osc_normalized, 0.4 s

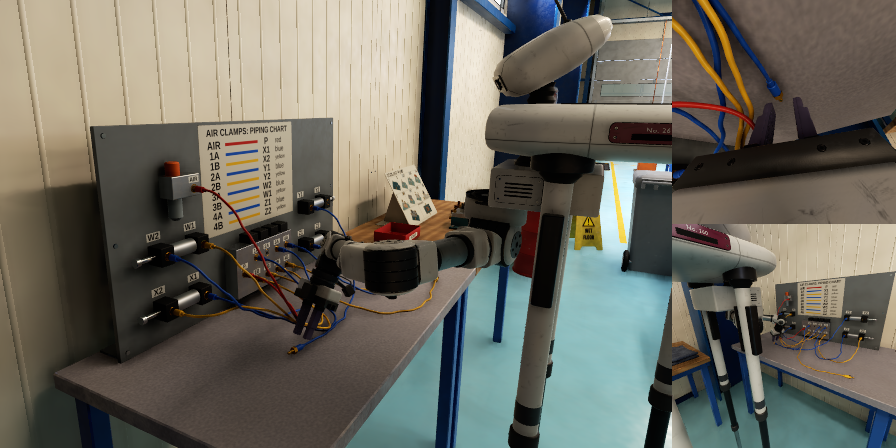R 626 196 913, 14 49 -86, -95 30 2, 26. Base. Camera 63 1070 1443, 46 -85 -24, -88 -48 1

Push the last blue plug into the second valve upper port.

[0.063, -0.001, -0.117, 0.000, 0.000, 0.104, 0.52, 0.000, 0.000, 0.000]
